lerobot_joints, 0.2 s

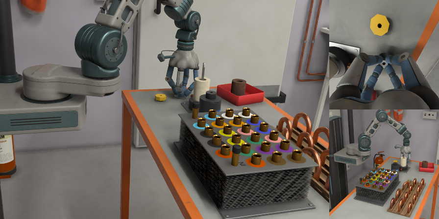R joints 24 -55 28 107 0 45 -26, 538 132 23, 0 0 -100, 53 85 0, 16, tips 0 -18 158, 19 0 157, 0 17 157, -18 0 157. Torso joints 594. Base. Camera 44 -1222 531, 28 88 -38, 96 -28 6
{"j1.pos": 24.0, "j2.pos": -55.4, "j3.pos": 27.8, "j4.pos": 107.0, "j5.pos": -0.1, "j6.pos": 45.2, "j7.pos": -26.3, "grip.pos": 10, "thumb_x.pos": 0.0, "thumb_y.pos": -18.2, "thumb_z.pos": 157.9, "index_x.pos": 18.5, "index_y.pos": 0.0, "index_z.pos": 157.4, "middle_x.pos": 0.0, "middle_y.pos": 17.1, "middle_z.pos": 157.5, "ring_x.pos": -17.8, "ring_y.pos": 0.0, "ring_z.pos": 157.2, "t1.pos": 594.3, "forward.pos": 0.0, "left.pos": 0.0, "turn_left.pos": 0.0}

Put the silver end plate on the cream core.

{"j1.pos": 24.0, "j2.pos": -55.3, "j3.pos": 27.9, "j4.pos": 107.0, "j5.pos": -0.1, "j6.pos": 45.2, "j7.pos": -26.3, "grip.pos": 1, "thumb_x.pos": 0.0, "thumb_y.pos": -8.1, "thumb_z.pos": 153.2, "index_x.pos": 6.3, "index_y.pos": 0.0, "index_z.pos": 152.0, "middle_x.pos": 0.0, "middle_y.pos": 5.9, "middle_z.pos": 151.0, "ring_x.pos": -5.7, "ring_y.pos": 0.0, "ring_z.pos": 151.3, "t1.pos": 594.3, "forward.pos": 0.1, "left.pos": 0.0, "turn_left.pos": 0.0}
